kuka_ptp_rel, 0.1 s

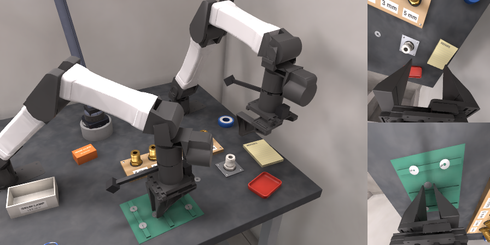R joints 41 48 61 70 89 -42, 409 -33 14, 1 3 -100, -99 13 0, 22. L joints 1 27 73 82 90 0, 397 294 113, -5 0 -100, 1 100 0, 75. Camera 860 -291 607, -67 50 -55, 61 80 -1

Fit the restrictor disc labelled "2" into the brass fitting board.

R: GRIP(17.8)
